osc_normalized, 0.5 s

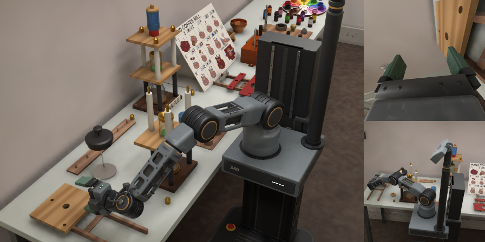R 615 -389 954, -1 -98 -20, 3 20 -98, 94. Base. Camera 1388 480 2006, -70 -44 -57, -51 86 -3

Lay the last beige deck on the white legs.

[0.054, -0.015, -0.052, -0.022, 0.042, 0.048, -1.00, 0.000, 0.000, 0.000]
